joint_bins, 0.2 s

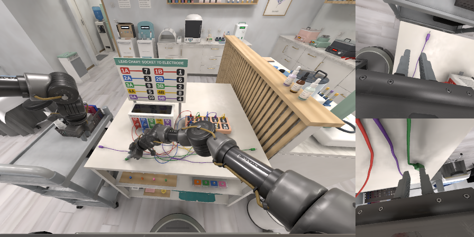R joints 68 -22 -115 45 -24 13 71, 481 290 30, -4 69 -72, -100 -6 0, 21. L joints 117 47 -134 108 -75 1 51, 485 457 208, 1 26 -96, 100 -6 0, 21. Torso joints 852. Base. Head 0 45. Camera 132 1 691, 71 0 -71, 0 -100 0

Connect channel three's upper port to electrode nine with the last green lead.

134 138 133 147 126 120 130 63 128 128 128 128 128 128 128 49 128 128 128 128 128 128
